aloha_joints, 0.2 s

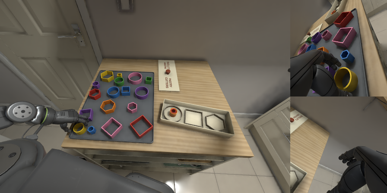R joints -7 124 23 118 -78 57 -136, 466 -293 321, 0 0 -100, 100 0 0, 81, tips 13 -10 103, 18 89 104, 3 90 105, -11 90 102, -24 88 86. L joints 68 123 -103 133 113 -31 -58, 243 382 38, 0 0 -100, -72 69 0, 59, tips 12 -3 105, 20 -75 105, 6 -76 105, -9 -34 55, -18 -33 50. Torso joints 704. Base. Head 18 51. Camera 124 25 529, 60 20 -77, 32 -95 0
[1.187, 2.147, -1.800, 2.324, 1.965, -0.544, -1.013, 0.74, 0.012, -0.003, 0.105, 0.020, -0.075, 0.105, 0.006, -0.076, 0.105, -0.009, -0.034, 0.055, -0.018, -0.033, 0.050, -0.115, 2.170, 0.399, 2.058, -1.361, 0.992, -2.377, 1.00, 0.013, -0.010, 0.103, 0.018, 0.089, 0.104, 0.003, 0.090, 0.105, -0.011, 0.090, 0.102, -0.024, 0.088, 0.086, 0.704, 0.000, 0.000, 0.000, 0.321, 0.883]

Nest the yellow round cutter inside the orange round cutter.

[1.185, 2.133, -1.822, 2.314, 1.959, -0.526, -1.020, 0.74, 0.012, -0.003, 0.105, 0.020, -0.075, 0.105, 0.006, -0.076, 0.105, -0.009, -0.034, 0.054, -0.018, -0.033, 0.050, -0.115, 2.170, 0.399, 2.058, -1.361, 0.992, -2.377, 1.00, 0.013, -0.010, 0.103, 0.018, 0.089, 0.104, 0.003, 0.090, 0.105, -0.011, 0.090, 0.102, -0.024, 0.088, 0.086, 0.704, 0.000, 0.000, 0.000, 0.321, 0.883]
